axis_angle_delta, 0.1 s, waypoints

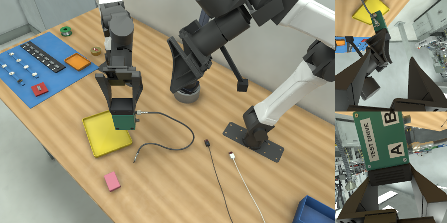R 313 -32 192, 73 51 -46, -57 82 0, 60. L 245 103 308, 46 -59 -67, 89 25 39, 75. Camera 621 315 719, -54 -35 -77, -56 83 2

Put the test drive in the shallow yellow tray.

right position: -0.1 -1.2 0.0; rotation: -0.94 0.30 0.18 16.4; gripper: 5.0
left position: 0.0 0.0 0.0; rotation: 0.08 -0.79 -0.60 0.1
